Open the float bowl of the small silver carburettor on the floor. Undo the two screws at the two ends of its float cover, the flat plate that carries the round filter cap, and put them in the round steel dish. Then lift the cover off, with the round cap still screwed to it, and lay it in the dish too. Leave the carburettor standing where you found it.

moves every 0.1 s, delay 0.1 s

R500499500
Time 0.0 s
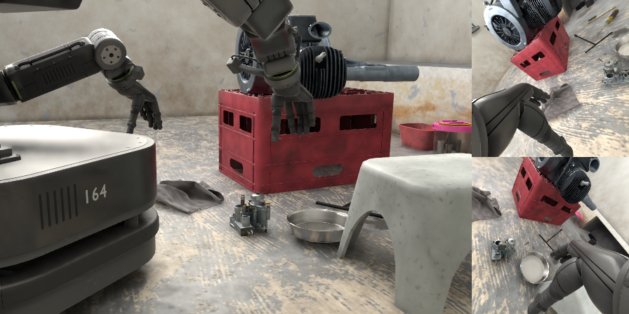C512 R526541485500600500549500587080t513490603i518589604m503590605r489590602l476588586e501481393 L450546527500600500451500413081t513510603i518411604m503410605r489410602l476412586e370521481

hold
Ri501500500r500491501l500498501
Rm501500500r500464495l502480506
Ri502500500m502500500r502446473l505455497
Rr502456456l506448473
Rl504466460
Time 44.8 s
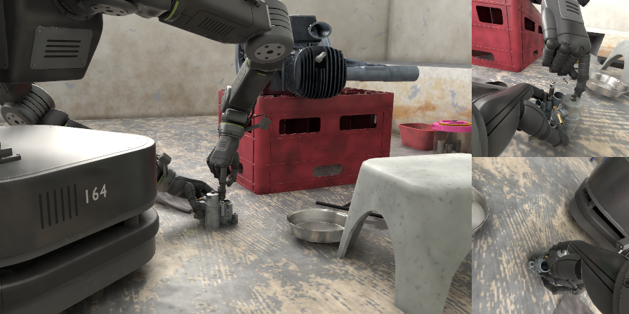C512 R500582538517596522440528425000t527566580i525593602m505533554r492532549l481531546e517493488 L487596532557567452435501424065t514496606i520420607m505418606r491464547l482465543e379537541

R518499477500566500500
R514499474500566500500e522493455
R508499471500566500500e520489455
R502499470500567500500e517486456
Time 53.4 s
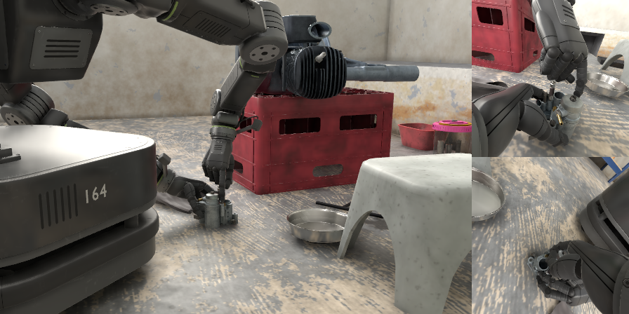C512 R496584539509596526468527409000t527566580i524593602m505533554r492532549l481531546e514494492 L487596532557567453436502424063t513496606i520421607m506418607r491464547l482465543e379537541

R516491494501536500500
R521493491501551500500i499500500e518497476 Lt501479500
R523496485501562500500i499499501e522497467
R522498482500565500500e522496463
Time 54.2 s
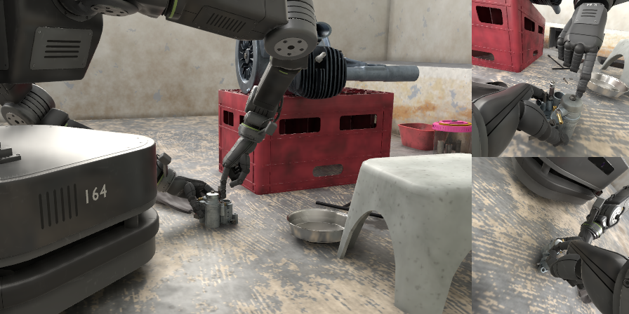C512 R508581528528596501404529498000t527566580i524592602m505533554r492532549l481531546e525491474 L487596532557567453435501424063t514495606i519421607m505418607r491464547l482465543e379537541

R496500471501567501500e513488458
R490500472501566501500e510489460
R483500474500566501500e506502457
R479499477500566501500e502514457
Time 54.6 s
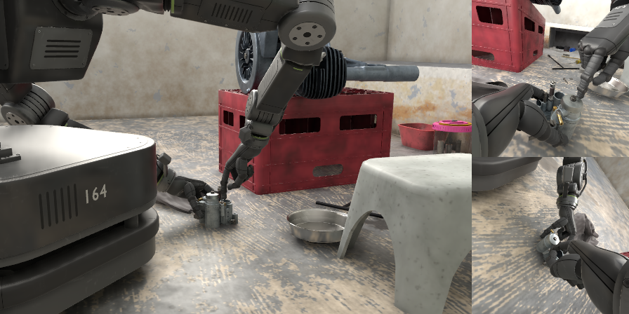C512 R507582518521596481431528566000t527566580i524592602m505533554r492532549l481531546e531487459 L487596532557567453436501424065t513496606i520420607m506418607r491464547l482465543e379536541

R476499482500567501500
R474499488501568500500
R472500494501568499500
R473502499502564499500
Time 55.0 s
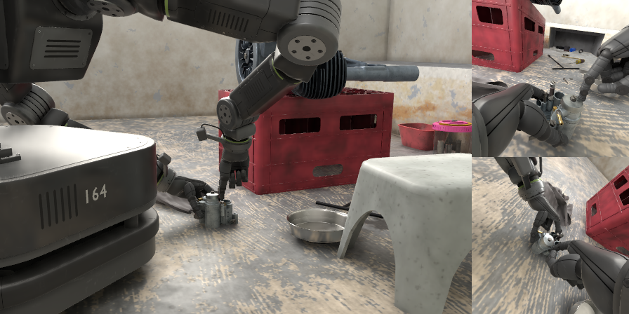C512 R497582511500596471497529596000t527566580i524592602m505533554r492532549l481531546e531493446 L487596532557567453436501424065t513496606i520420607m506418607r491464547l482465543e379536541

R481503501502546499500
R490505501
R497505501
R499506501
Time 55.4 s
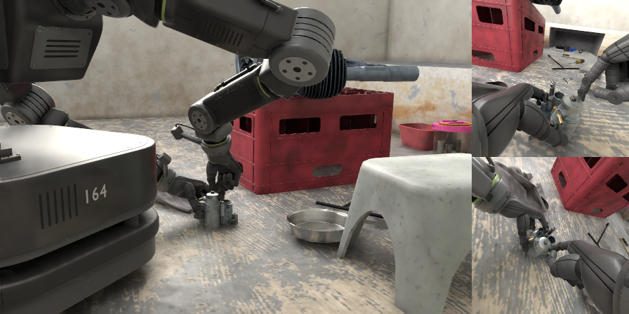C512 R491583511488596476544527586000t527566580i524592602m505533554r492532549l481531546e528501447 L487596532557567453436501424065t513496606i520420607m506418607r491464547l482465543e379536541

hold
R500502501
R500501501
R501501502
hold
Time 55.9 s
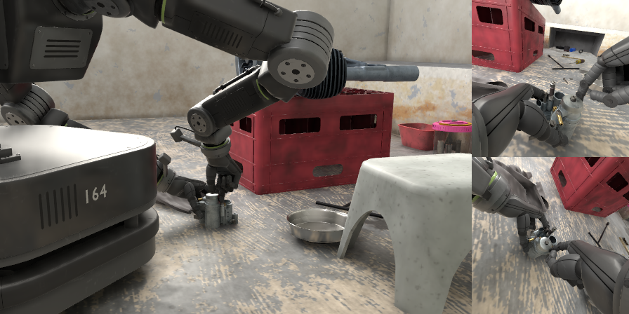C512 R491584512488596476544527586000t527566580i524592602m505533554r492532549l481531546e528502448 L487596532557567453436501424065t512496606i520420607m506418607r491464547l482465543e379537541

hold
R500502499i500503499
hold
hold
R500501499i500504498
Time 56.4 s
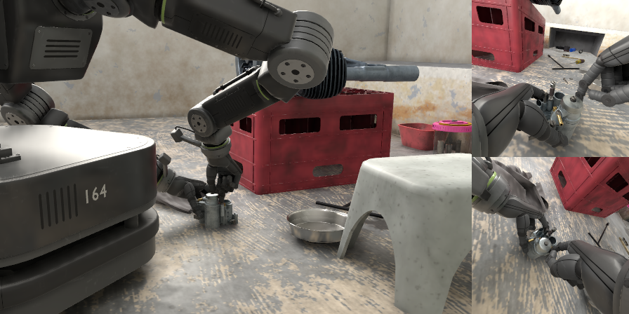C512 R491584512488596477544526586000t527566580i524590603m505533554r492532549l481531546e528502448 L487596532557567453436501424065t512496606i520420607m506418607r491464547l482465543e379537541

hold
R500501499i500505498
Ri500504499
R501501499499498500500
R508501499499482500500e504489499
R516501498499465500500i501505498e507480495
R522501500499451500500
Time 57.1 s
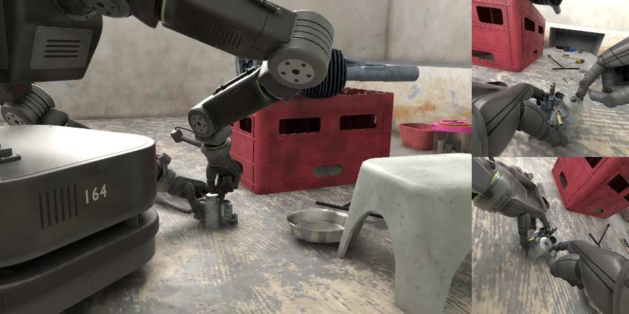C512 R491584512489596476540527588000t527566580i524591602m505533554r492532549l481531546e528501448 L487596532557567453436501424065t512496606i520420607m506418607r491464547l482465543e379537541

R524501503499446500500
R524501508499444500500
R523501512499444500500
R521500516500444500500
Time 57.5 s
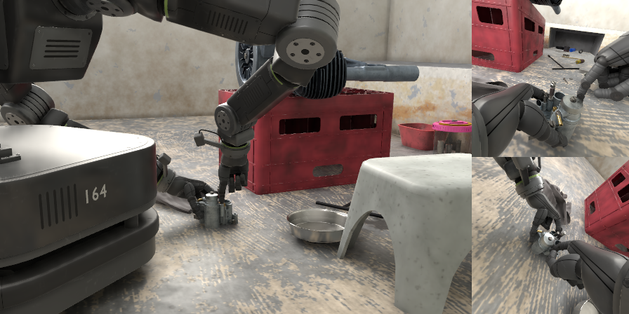C512 R499584512505596473483527595000t527566580i524592602m505533554r492532549l481531546e530493447 L487596532557567453436501424065t511496606i520420607m506418607r491464547l482465543e379537541

R518500519500444500500
R514500521500444499500
R511500523500444499500 Lt504478500i499514501
R506501525500444499500e490508538
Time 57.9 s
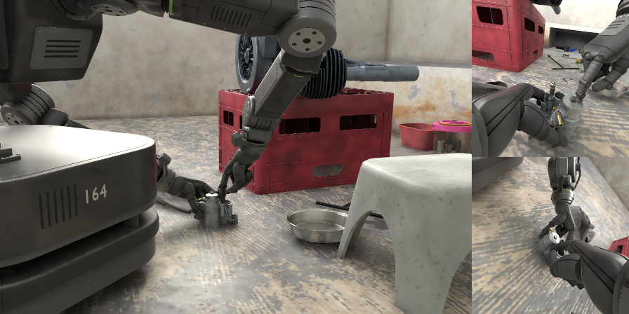C512 R506584518520596482429527565000t527566580i525593601m505533554r492532549l481531546e530490457 L487596532557567453436501424065t511496606i520420607m506418607r491464547l482465543e379537541

R502501525499443500500
R497500525499443500500i500501500
R494501524500444499500
R490500523500444499500e480508543
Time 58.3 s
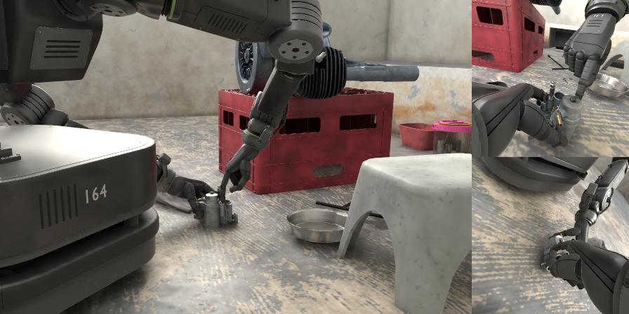C512 R508584527527596498404527508000t527566580i524594601m505533554r492532549l481531546e527493469 L487596532557567453435501424064t512496606i520421607m506418607r491464547l482465543e379537541

R487501522500444499500e479503540
R483501519500443499500e478502539
R480501516500443499500e479502534
R478501512501443499500e481500530
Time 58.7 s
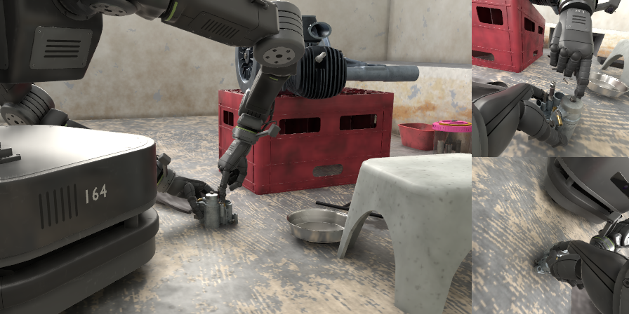C512 R504584535522596515419527448000t527566580i524593602m505533554r492532549l481531546e520495482 L487596532557567453435502424063t512496606i520421607m506418607r491464547l482465543e379537541

R478501509501447499500i502502499e483496527
R484501506501462499500e488495518 Lt505478500m498524497
Re493497510
R497501501
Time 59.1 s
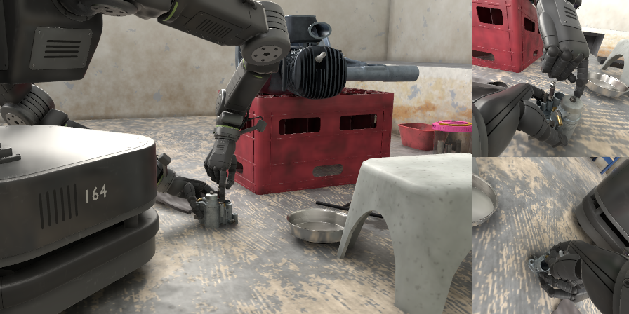C512 R497584539510596525463527411000t527566580i524593602m505533554r492532549l481531546e514494491 L487596532557567453435501424063t512496606i520421607m506418607r491464547l482465543e379537541

hold
Ri501501500
R501500499500501500500
R504496499500507500500
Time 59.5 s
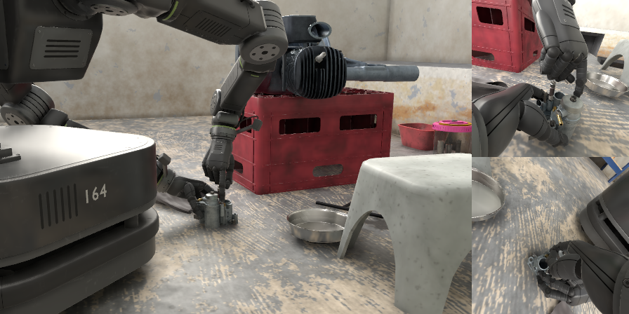C512 R496584539509596526468527409000t527566580i524593602m505533554r492532549l481531546e514494492 L487596532557567453435502424064t513496606i520421607m506418607r491464547l482465543e379537541

R508492498501517500500i501501499
R515491495501535500500i501500499
R520493491501551500500e518496476
R523496485500562500500i499499500e521497469
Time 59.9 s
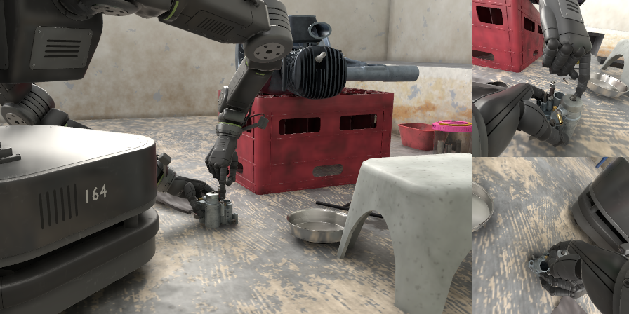C512 R499582538515596523447528420000t527566580i525593602m505533554r492532549l481531546e516493490 L487596532557567453435501424063t514496606i520421607m506418607r491464547l482465543e379537541

R522498481500565500500e523495462 Lt501478500
R518499477500566500500e523495457
R513500474500566500500e522492453
R507499472500567500500e520489452
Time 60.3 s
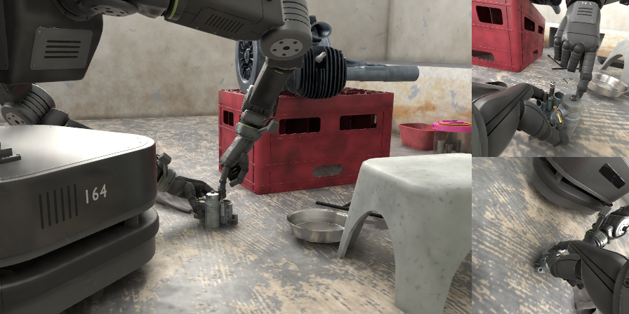C512 R507581531528596506406528479000t527566580i524592602m505533554r492532549l481531546e524492478 L487596532557567453435501424063t514496606i520421607m506418607r491464547l482465543e379537541

R502499471501567500500e517488453
R496499471501567501500e513487458
R490500472501566501500e510490459 Lt500478500i501512501
R484499474500566501500e506503457
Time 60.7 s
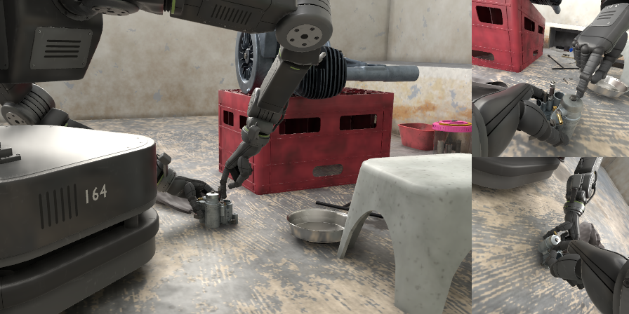C512 R508581520524596485419529552000t527566580i524592602m505533554r492532549l481531546e530488462 L487596532557567452435501424064t514496606i520421607m506418607r491464547l482465543e379536541

R479499477500566501500e502515458
R476499482501567501500
R474500488501568500500
R473501494501568500500
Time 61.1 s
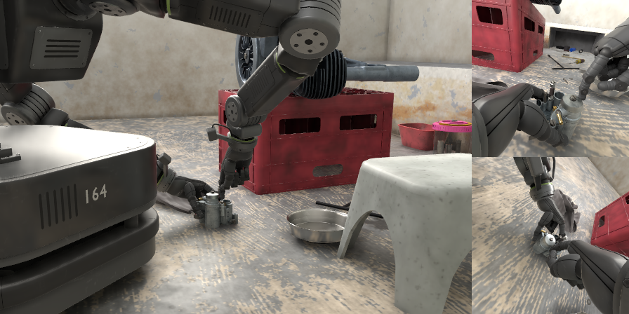C512 R500581512506596472478529593000t527566580i524592602m505533554r492532549l481531546e531490448 L487596532557567453436501424064t513496606i520421607m506418607r491464547l482465543e379536541

R473502499501564499500
R481503501502546499500
R489505501
R497506500
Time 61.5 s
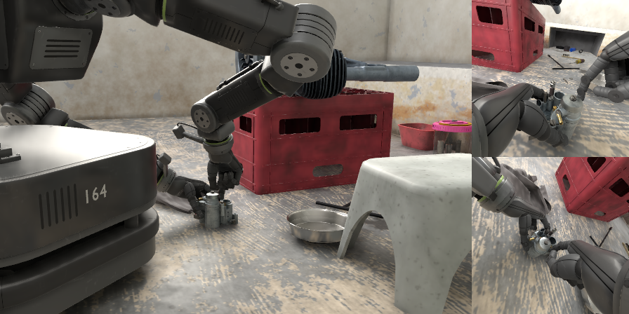C512 R491582511488596475541528587000t527566580i524592602m505533554r492532549l481531546e529499447 L487596532557567453436501424064t513496606i520421607m506418607r491464547l482465543e379536541

R499505500e500500505
R500503501e500499505
R500502502499500500500i500499501
hold
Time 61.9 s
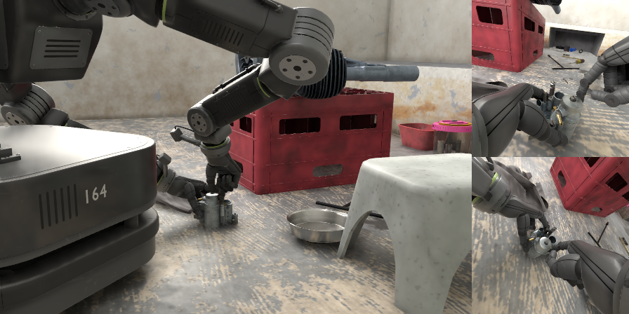C512 R491583512488596476544527586000t527566580i524591602m505533554r492532549l481531546e528501448 L487596532557567453436501424064t512496606i520422607m506418607r491464547l482465543e379536541

R501502502i500501500
hold
Ri500502499
R500502499
Ri501504499
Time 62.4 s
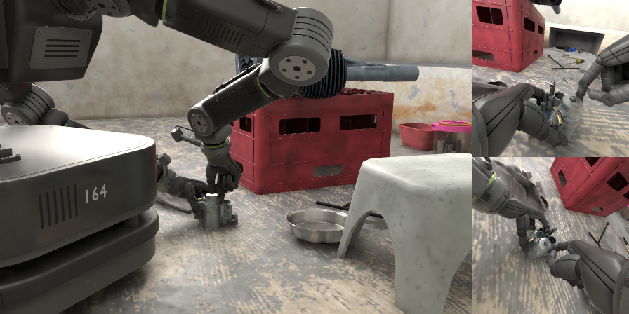C512 R491584512487596476544527586000t527566580i524590603m505533554r492532549l481531546e528501449 L487596532557567453436501424064t512496606i520422607m506418607r491464547l482465543e379537541

hold
R500501499i501504499
hold
hold
R508501499499482500500i500504498 Lt504478500
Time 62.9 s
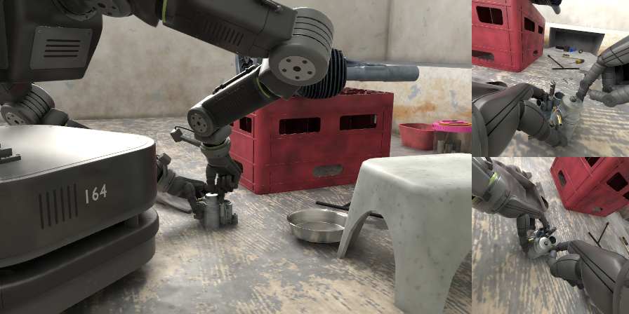C512 R491584512487596476544527586000t527566580i524591603m505533554r492532549l481531546e528501449 L487596532557567453436501424064t511496606i520422607m506418607r491464547l482465543e379537541

R516501498499463500500
R523501500499449500500i501505498
R524501503499445500500e507475503
R524501507499444500500i501505498
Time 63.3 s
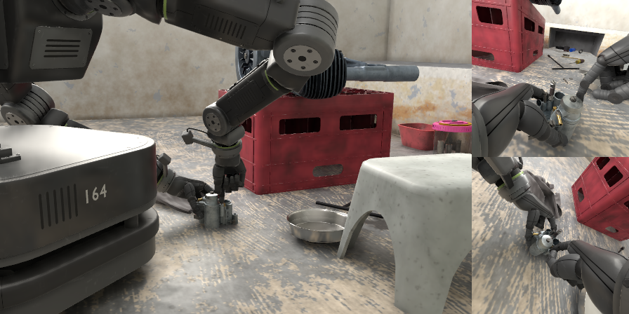C512 R496584511498596473507528596000t527566580i524592602m505533554r492532549l481531546e529497447 L487596532557567453435501424063t512496606i520422607m506418607r491464547l482465543e379537541

R523501511500444500500
R521501516500444500500
R518501519500444500500
R515500522500444499500
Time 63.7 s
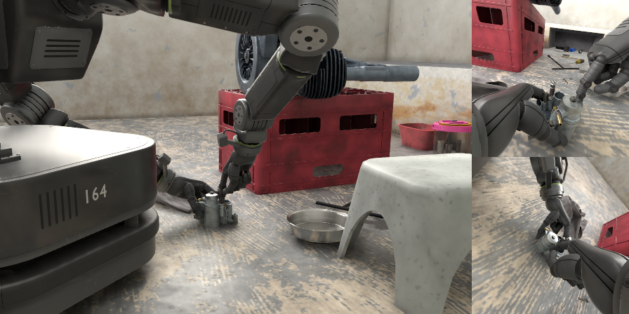C512 R504584515515596477447527580000t527566580i524593602m505533554r492532549l481531546e531489452 L487596532557567453435501424063t512496606i520422607m506418607r491464547l482465543e379537541

R511500523500444499500
R506500525500444499500
R502501525499443500500e487510540
R497501525499443500500i500501500e484510544
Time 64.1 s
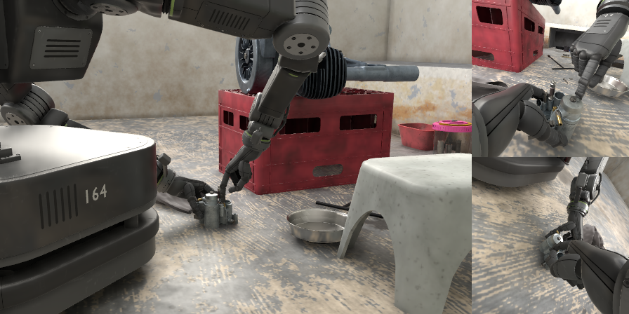C512 R508584523526596491409527532000t527566580i525594601m505533554r492532549l481531546e529491462 L487596532557567453435501424063t512496606i520422607m506418607r491464547l482465543e379537541

R494501525500444499500e482508544
R489501523500444499500e480508542 Lt505478500i499512501
R486501521500444499500i500501500e479506540
R483501519500443499500e478505538
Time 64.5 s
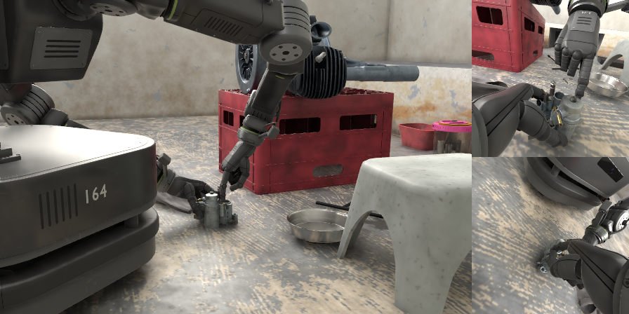C512 R506584532525596509409527469000t527566580i524594602m505533554r492532549l481531546e524494476 L487596532557567453435501424063t512496606i520422607m506418607r491464547l482465543e379537541

R481501516500443499500i501501499e479503533
R479501512501443499500i502502499e481501529
R478501509501447499500e483499525
R484501505501462499500i502501499
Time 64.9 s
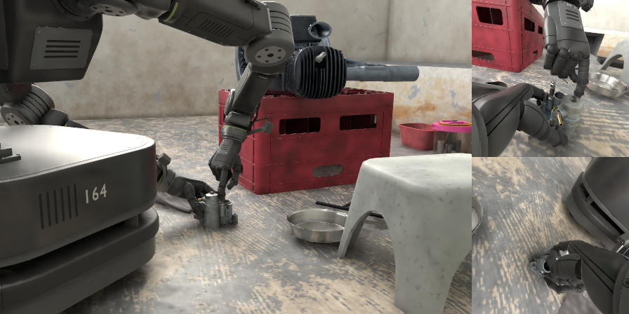C512 R499584538515596523447527420000t527566580i523593602m505533554r492532549l481531546e517495488 L487596532557567453435502424063t513496606i520422607m506418607r491464547l482465543e379537541

hold
hold
R499501500500498500500i501500500
hold
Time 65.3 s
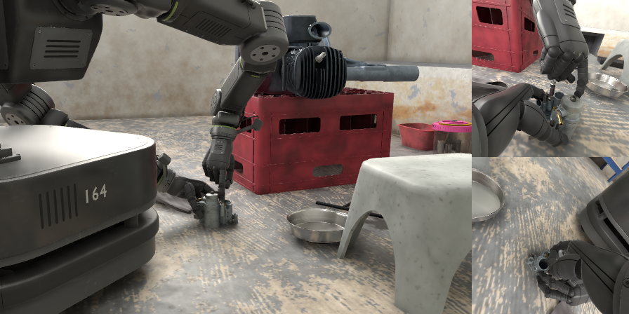C512 R496584539509596526468527409000t527566580i524593601m505533554r492532549l481531546e514494492 L487596532557567453435501424063t513496606i520422607m506418607r491464547l482465543e379537541

hold
R504496499501507500500i501499501
R508492498501517500500
R515491495501536500500i501500500
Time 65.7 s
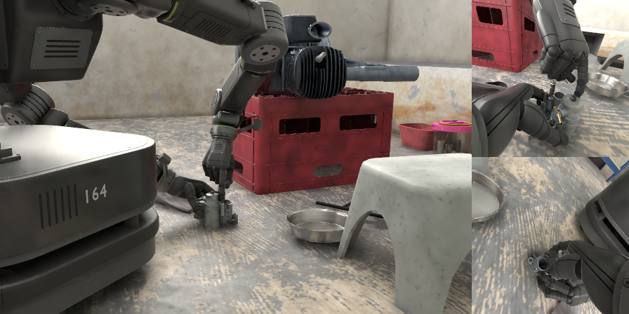C512 R497583538510596525465527410000t527566580i525592602m505533554r492532549l481531546e514494492 L487596532557567453435501424063t514496606i520422607m506418607r491464547l482465543e379537541

R520493491501551500500e518497475
R523496486500562500500i499500500e521497468
R522498481500565500500e522497464 Lt501479500i500513501
R518499477500566500500i499500500e523494456
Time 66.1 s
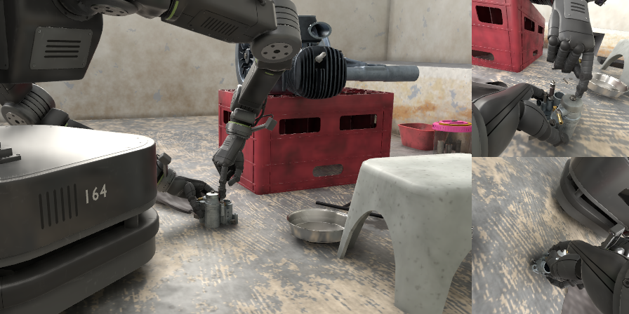C512 R504581535523596516421528445000t527566580i525592602m505533554r492532549l481531546e520493484 L487596532557567452435501424063t514496606i520422607m506418607r491464547l482465543e379536541

R514499474500566500500e522492452
R508499472500567500500e520490451
R502499471500567501500e516490454
R496500471501567501500e513487457
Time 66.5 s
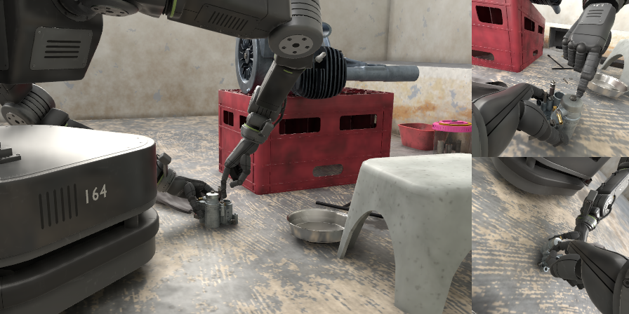C512 R508581526528596495406529517000t527566580i524592602m505533554r492532549l481531546e527491469 L487596532557567452435501424063t514496606i520422607m506418607r491464547l482465543e379537541

R491499472501566501500e510488459
R485499474500565501500e506499461
R480499478500565501500 Lt500478500i501512501
R476499483500565501500
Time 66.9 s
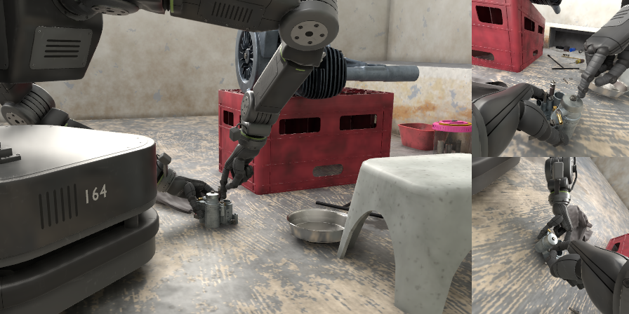C512 R505581516517596477444528578000t527566580i524592602m505533554r492532549l481531546e531487455 L487596532557567452435501424063t514496606i520422607m506418607r491464547l482465543e379536541

R474500488501566500500
R472501493501567500500
R472502498501566499500
R479503501501548499500
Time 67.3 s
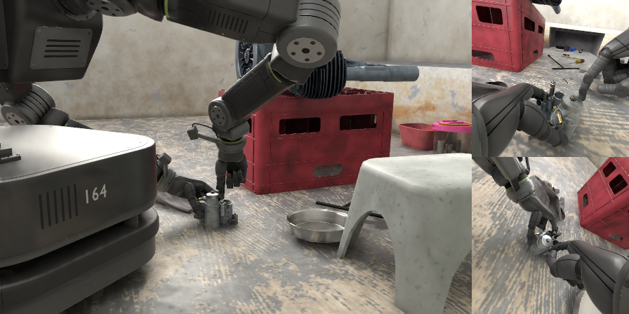C512 R495581511495596472514529595000t527566580i524592602m505533554r492532549l481531546e530494446 L487596532557567453435501424063t513496606i520422607m506418607r491464547l482465543e379536541

R488504501501527499500
R496505500
R499506500
R500504501
